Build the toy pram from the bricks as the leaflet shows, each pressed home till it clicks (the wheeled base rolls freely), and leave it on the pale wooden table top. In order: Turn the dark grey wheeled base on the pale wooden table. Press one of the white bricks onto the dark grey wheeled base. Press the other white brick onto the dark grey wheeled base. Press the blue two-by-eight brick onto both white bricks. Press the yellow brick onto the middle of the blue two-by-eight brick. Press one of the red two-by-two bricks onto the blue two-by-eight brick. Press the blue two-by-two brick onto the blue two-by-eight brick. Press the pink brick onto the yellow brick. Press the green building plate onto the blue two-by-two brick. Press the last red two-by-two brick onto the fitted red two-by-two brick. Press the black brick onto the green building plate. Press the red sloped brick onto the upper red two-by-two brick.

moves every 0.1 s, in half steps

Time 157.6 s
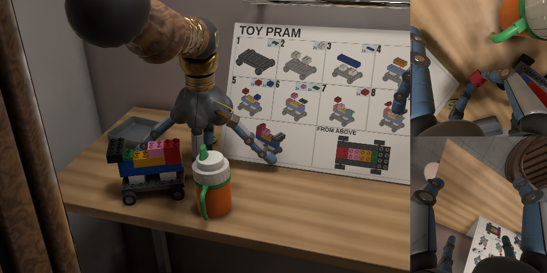C529 R588626470500600500422500563195t500390679i609500679m500609679r391500679e556556371 L480675538495600501481500402027t500522679i643500660m500476679r355500658e459558447

L498486499t500480488i494500505m500527483r507500506
L498472499t500483490i492500507m500524485r508500506e513490492
L498450496500498500500t500481489i491500507m500528483r508500506e518482481
L498430489500496500500t500480488i492500506m500529482r508500506e521478471
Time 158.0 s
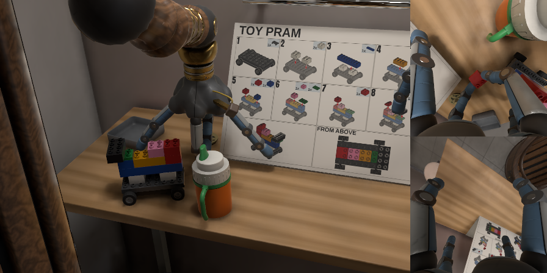C529 R589626470500600500422500563195t500390679i609500679m500609679r391500679e556556371 L480667537495600501482500402025t500521678i634499668m500476678r363500664e461557444

L500414480500492500500i494501504m500530481r508500505
L496408472500486500500r508500505
L484410464498484499500r508500505
L469418461497482500500r507500504
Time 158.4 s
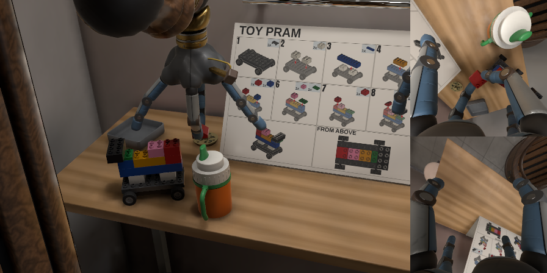C529 R588626470499600500422500563195t500390679i609500679m500609679r391500679e556556371 L478648531496600501492501400025t500521678i626500673m500476678r373500670e465550432

L449438461499482502500i503500498r506500504
L437462464499484502500r507500504
L440490471499488502500
L452512480499492502500r507500504
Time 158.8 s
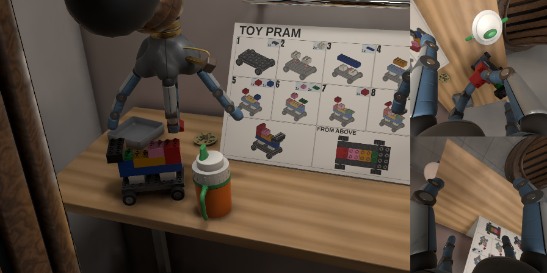C529 R588626470500600500422500563195t500390679i609500679m500609679r391500679e556556371 L467642524496600501502501400025t500521678i626500673m500476678r380500674e465547422

L474522488
L490520497
L496510499499500502500
hold
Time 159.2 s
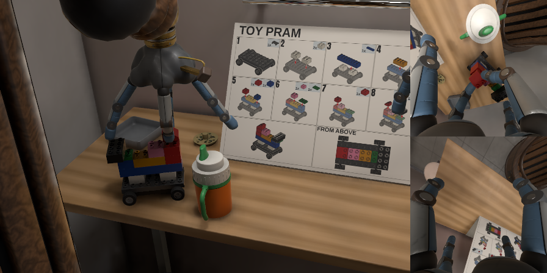C529 R589626470500600500422500563195t500390679i609500679m500609679r391500679e556556371 L465645523495600500503500400025t500521678i626500673m500476678r384500677e464547422

hold
L497504498
L498506496500502503500
L497506498
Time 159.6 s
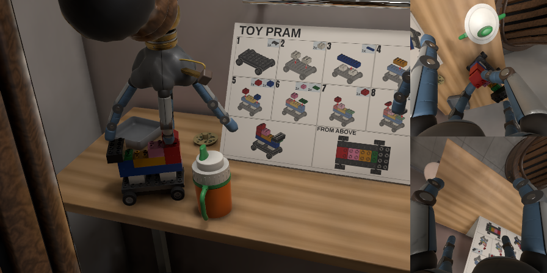C529 R588626470500600500422500563195t500390679i609500679m500609679r391500679e556556371 L465646522494600500502500400025t500521678i626500673m500476678r384500677e464548422

L497506500
L497506500
L496504499
L496504499
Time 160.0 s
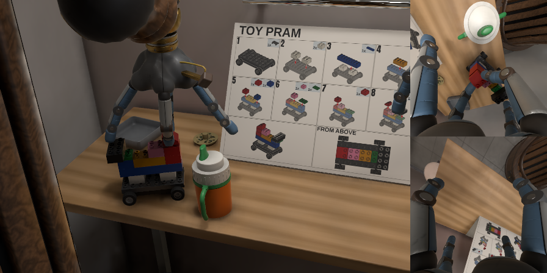C529 R588626470500600500422500563195t500390679i609500679m500609679r391500679e556556371 L464647522494600500502500400025t500521678i626500673m500476678r384500677e463548422

L497504500
L497506500
L497510498
L497514498t500479487r501500500
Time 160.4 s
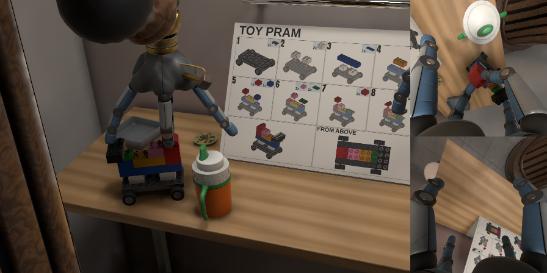C529 R588626470500600500422500563195t500390679i609500679m500609679r391500679e556556371 L464648522494600500502500400025t500521678i626500673m500476678r384500677e463548422

L498516499m500531480
hold
Lt500477486m501534478
Lt500476485m501536476
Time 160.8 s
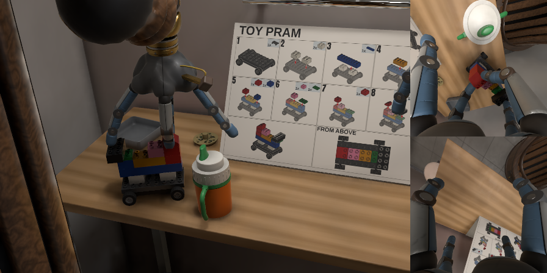C529 R588626470500600500422500563195t500390679i609500679m500609679r391500679e556556371 L465649522494600500502500400024t500520677i626500673m500476678r385500677e463549423

hold
L496510499
Lt500481489i502500499m500528483
L496504499t500494497i501500500m500510496
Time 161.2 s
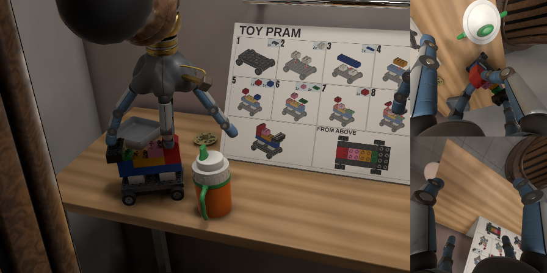C529 R588626470500600500422500563195t500390679i609500679m500609679r391500679e556556371 L464649522494600500502500400025t500520677i627500673m500476678r385500677e463549423

L498500499t500501500m500500501
L498500499t500501500m500499500
L498500499t500502500m500499500
Lt500502499m500498499
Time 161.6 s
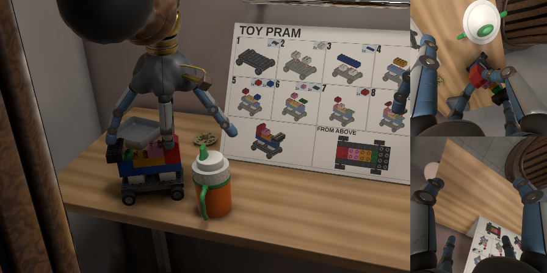C529 R588626470500600500422500563195t500390679i609500679m500609679r391500679e556556371 L464649522494600500502500400030t500523678i626500673m500474678r385500677e463548422

L498498499t500507500i505500497m500494500r493500497
L498486499t500514500i508500495m500487500r484500491
L497468500t500518501i514500490m500482500r483500491
L497442500t500519501i509500493m500481501r483500490
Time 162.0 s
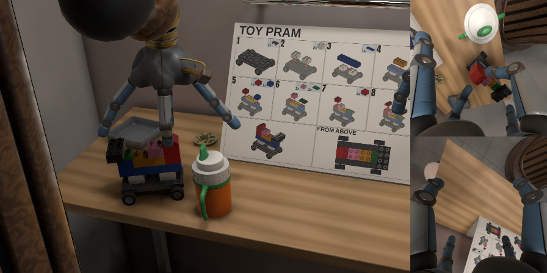C529 R588626470500600500422500563195t500390679i609500679m500609679r391500679e556556371 L464644522494600500502500400059t500539678i634500667m500461678r370500669e464547422

L496418499500500497500t500518501m500481501r486500491
L497402498t500518501i506500495m500482501r487500490
L497396500500500497500i509500493m500488500
L497396500499500494500t500507500
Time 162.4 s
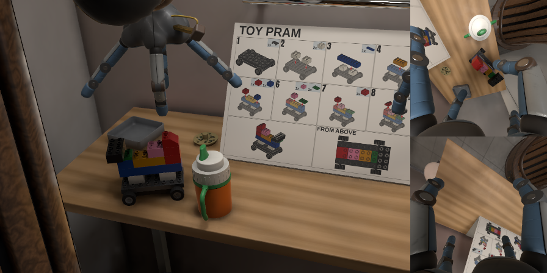C529 R588626470500600500422500563195t500390679i609500679m500609679r391500679e556556371 L464623522497600500502501400097t500558679i644500660m500442679r356500659e468542419

L497402500499500494500
L497418500r499500499
L497436500500500497500i502500498r499500499
L496456499
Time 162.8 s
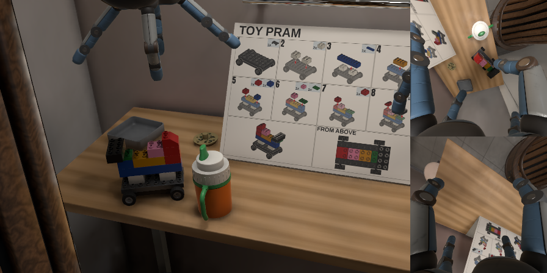C529 R588626470500600500422500563195t500390679i609500679m500609679r391500679e556556371 L465606522500600501502501400099t500560679i644500659m500441679r355500658e472538418

L497472500
L497486500
hold
hold
